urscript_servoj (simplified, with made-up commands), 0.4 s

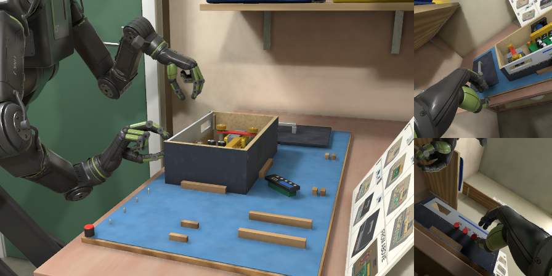R joints 8 46 -81 97 -107 -98 118, 351 -218 73, 99 -13 -7, 8 13 99, 27, tips 15 26 125, 23 68 126, 6 68 126, -10 41 64, -21 39 59. L joints 26 16 -46 129 1 -98 41, 421 40 136, 17 -3 -98, -97 17 -18, 18, tips 15 -31 124, 24 -63 126, 6 -63 125, -10 -40 66, -22 -39 59. Torso joints 427. Base. Camera 384 -1222 390, 7 95 -29, 100 -7 -1
right: servoj([0.1419, 0.8054, -1.4194, 1.6986, -1.8699, -1.7121, 2.0654])
right: rq_move(183)
right: set_thumb([0.015, 0.026, 0.125])
right: set_index([0.023, 0.068, 0.126])
right: set_middle([0.006, 0.068, 0.126])
right: set_ring([-0.010, 0.041, 0.064])
right: set_little([-0.021, 0.039, 0.059])
left: servoj([0.4501, 0.2739, -0.7979, 2.2514, 0.0090, -1.7092, 0.7126])
left: rq_move(208)
left: set_thumb([0.015, -0.031, 0.124])
left: set_index([0.024, -0.063, 0.126])
left: set_middle([0.006, -0.063, 0.125])
left: set_ring([-0.010, -0.040, 0.066])
left: set_little([-0.022, -0.039, 0.059])
set_torso([0.427])
set_base([0.000, 0.000, 0.0000])

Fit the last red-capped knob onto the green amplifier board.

right: servoj([0.1254, 1.1074, -1.4040, 2.1138, -1.6242, -1.6540, 2.0509])
right: rq_move(182)
right: set_ring([-0.010, 0.040, 0.066])
left: servoj([0.4507, 0.2736, -0.7976, 2.2518, 0.0094, -1.7103, 0.7123])
left: set_thumb([0.015, -0.030, 0.124])
left: set_little([-0.021, -0.039, 0.059])
